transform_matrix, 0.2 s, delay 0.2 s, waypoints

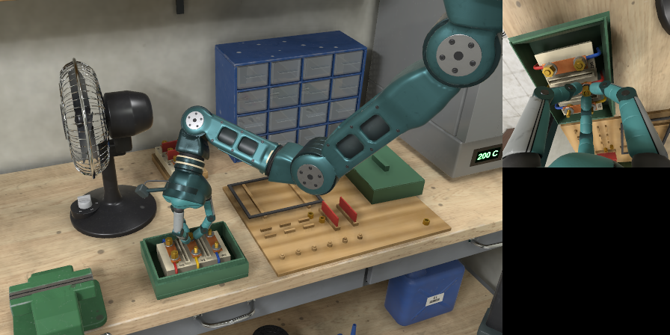R 529 127 74, 0 0 -100, 25 -97 0, 14, tips 0 -16 152, 13 8 151, -12 7 152. Base. Camera -112 836 833, 48 -70 -53, -82 -57 2
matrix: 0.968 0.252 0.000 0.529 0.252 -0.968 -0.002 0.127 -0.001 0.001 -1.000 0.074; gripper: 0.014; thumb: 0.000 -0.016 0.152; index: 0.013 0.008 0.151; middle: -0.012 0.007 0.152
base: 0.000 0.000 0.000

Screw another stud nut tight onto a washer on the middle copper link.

matrix: 0.999 -0.036 0.001 0.529 -0.036 -0.999 -0.005 0.127 0.002 0.005 -1.000 0.074; gripper: 0.000; thumb: 0.000 -0.004 0.146; index: -0.003 -0.001 0.142; middle: 0.005 -0.003 0.141
